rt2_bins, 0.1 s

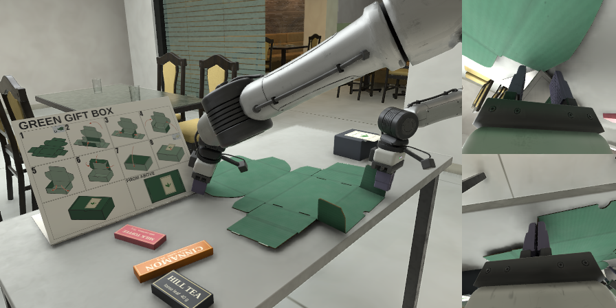R 393 -70 37, 4 11 -99, -35 93 9, 2. L 676 349 31, 39 11 -91, -74 63 -24, 45. Base. Camera -226 707 458, 84 -43 -33, -46 -89 -3

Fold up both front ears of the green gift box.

0 127 129 128 128 128 127 248 128 127 128 126 126 131 136 128 128 128
